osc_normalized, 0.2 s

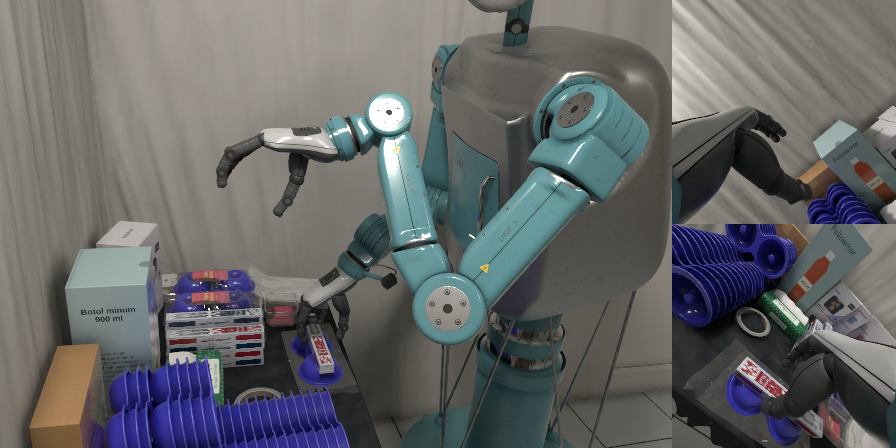R 397 -58 80, -1 1 -100, 100 3 -1, 38, tips 15 11 125, 15 83 126, 7 44 74. L 541 92 432, 53 0 -85, -85 1 -53, 80, tips 15 1 124, 21 -94 126, 4 -95 125. Camera 610 962 755, -20 -90 -39, -98 20 5

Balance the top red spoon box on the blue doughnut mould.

[-0.016, -0.109, 0.166, 0.000, -0.008, 0.000, 0.19, 0.000, 0.000, 0.000, 0.000, 0.000, 0.000, 0.000, 0.000, 0.000, 0.000, 0.000, 0.000, 0.000, 0.000, 0.000, -0.66, 0.000, 0.000, 0.000, 0.000, 0.000, 0.000, 0.000, 0.000, 0.000]
